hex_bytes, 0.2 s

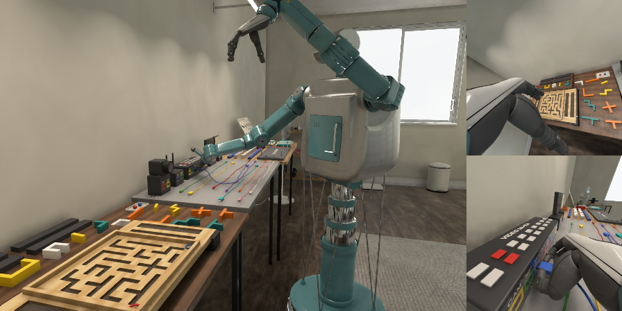R -220 402 1747, -58 78 22, 26 -8 96, 6, tips 18 32 107, 18 61 109, 6 45 62. L 46 -138 1046, 0 100 0, 90 0 43, 96, tips 15 12 123, 21 -106 124, 4 -106 125. Base. Camera 436, 0 18 98, 100 0 0

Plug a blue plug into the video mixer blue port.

81380180F80780281BFFF800800800800800800800800800800800800800800800000800800800800800800800800800800800800
